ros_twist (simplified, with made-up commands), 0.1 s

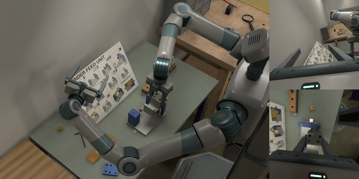R 437 106 152, 0 0 -100, -99 17 0, 58. L 698 286 392, 24 -96 -17, -95 -20 -22, 128. Camera 72 1131 1487, 28 -59 -76, -88 -48 4

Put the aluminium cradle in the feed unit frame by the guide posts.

right_twist: {linear: {x: 0.000, y: 0.000, z: 0.000}, angular: {x: -0.03, y: 0.01, z: 0.04}}
right_gripper: {position: 0.048}
left_twist: {linear: {x: 0.000, y: 0.000, z: 0.000}, angular: {x: 0.00, y: 0.00, z: 0.00}}
left_gripper: {position: 0.128}
